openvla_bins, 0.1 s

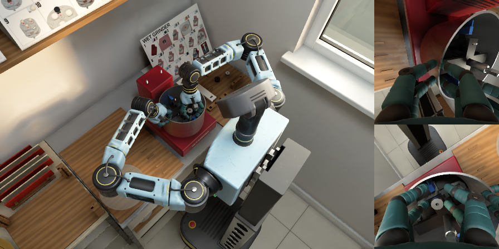R 18 -53 1309, 4 67 74, -96 22 -14, 27, tips 19 -22 131, 19 21 131, -19 23 131, -19 -23 131. L -98 -30 1304, 31 18 93, 63 -78 -6, 0, tips 19 8 131, 19 -6 130, -19 -7 130, -19 7 130. Base. Camera 1311, 1 -52 -85

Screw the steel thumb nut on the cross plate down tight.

130 127 129 128 107 94 66 128 128 128 128 128 128 128 128 128 128 128 128 128 128 128 128 128 128 0 128 128 128 128 128 128 128 128 128 128 128 128 128 128 128
